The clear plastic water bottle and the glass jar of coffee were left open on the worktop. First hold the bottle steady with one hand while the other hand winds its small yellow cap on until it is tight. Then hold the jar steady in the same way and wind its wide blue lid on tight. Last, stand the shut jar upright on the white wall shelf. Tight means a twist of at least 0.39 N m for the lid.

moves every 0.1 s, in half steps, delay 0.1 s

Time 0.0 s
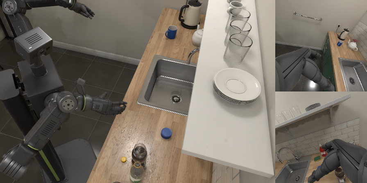C548 R483679398546550573584501446080t513490603i518589604m503590605r489590602l476588586e397700335 L437680559574565480502468405081t513510603i518411604m503411605r489410602l476412586e332665547

hold
Lt500501500i500498500
Lt500507497i500492496m500495498r500498499
Lt500514493i500488493m500490494r500492496l500496497
Lt499517489i500483489m500483488r500486492l499491493
Lt500514489i500485489r500485490l498485486
Li500489491m500491493l498487488
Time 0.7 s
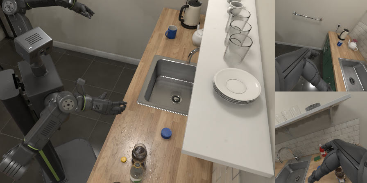C548 R483679398546550573584501446080t513490603i518589604m503590605r489590602l476588586e397700335 L437680559574565480502468405081t512526595i518399598m503397597r489399596l476408583e332665547

Lt500504496m500494496r500494495
Li500497496r500495496
Lr500497497l499497496
L498500501
L494504509498498497500t499500500l499497496
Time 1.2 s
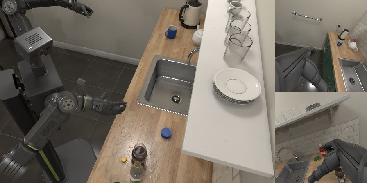C548 R483679398546550573584501446080t513490603i518589604m503590605r489590602l476588586e397700335 L437680559574565480502468405081t512531589i518390590m503389591r489389588l475398573e332665547

L489512523495496494500
L483522538489494488500
L478536551484492485500
L477552559478492481500
L483570558473492477500
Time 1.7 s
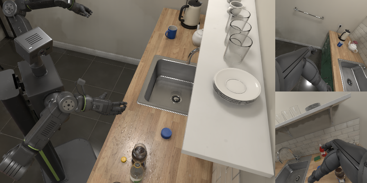C548 R483679397546550574584501446080t513490603i518589604m503590605r489590602l476588586e397700335 L434685566580556478503460408081t511531589i518390590m503389591r489389588l474397572e328674552

L497588547469496475500
L517604527465502473500e498634564
L545614497464510472500e517648567
R500500500 L573616458463518473500e547656570
L600608411464530472500e582660566
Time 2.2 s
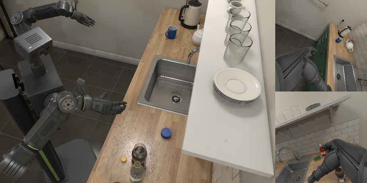C548 R483679398546550574584501446080t513490603i518589604m503590605r489590602l476588586e397700335 L437703572587535467493442419081t511531590i518390590m503389591r489389588l474396572e326696563

L620594366468540474500e617652560
L632578332475546473500e645640547
L642566312485550474500e674618530
L647562309498548474500e690598511
L648568313512544476500e694584490
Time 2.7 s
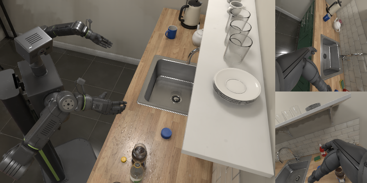C548 R483679398546550573584501446080t513490603i518589604m503590605r489590602l476588586e397700335 L463720541577510437459432439081t511531590i518390590m503389591r489389588l474396571e350727575

L644578318525538477500e692572467
L633586314537536475500e685560447
L616588307544534472500e672546433
L591584300547534470500e657532423
L565576300549536469500e638522418
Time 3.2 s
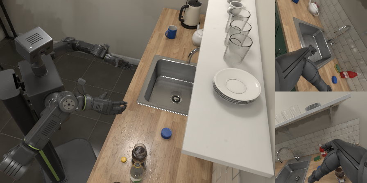C548 R484679398546550573584501446080t513490603i518589604m503590605r489590602l476588586e397700335 L491737502558513420432455443081t511531590i518390590m503389591r489389588l474396571e390742568

L539566307549536469500e620514416
L519556324545532469500e599508419
L504546350539528471500e581502428
L496538381531524475500e560500440
L493528413523520481500e544498455
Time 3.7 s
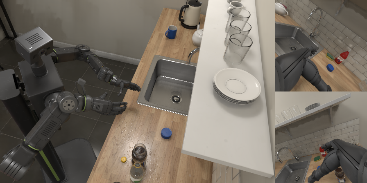C548 R484680397546550573584501446080t513490603i518589604m503590605r489590602l476588586e397700335 L498750463542529414412489453081t511531590i518390590m503389591r489389588l474396571e415745552

L492518446516512488500e526498471
L495508474508506494500e514498485
hold
hold
hold
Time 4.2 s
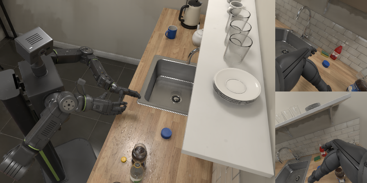C548 R484679398546550573584501446080t513490603i518589604m503590605r489590602l476588586e397700335 L497753453538534414409500460081t511531590i518390590m503389591r489389588l474396571e420745545

hold
hold
L495498504
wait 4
R497498502
R497498510507496502500
R495496524519490506500e504500499
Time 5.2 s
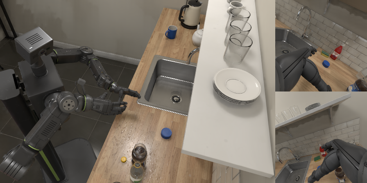C548 R484679398546550574584501446080t513490603i518589604m503590605r489590602l476588586e397700335 L497753454538534414409500459081t511531590i518390590m503389591r489389588l474396571e420745546

R494492542538482511500e506500498
R490486560558476517500e512498499
R486474572577472527500e519498496
R486458578597468537500e525500494
R491440572617468547500e528500494
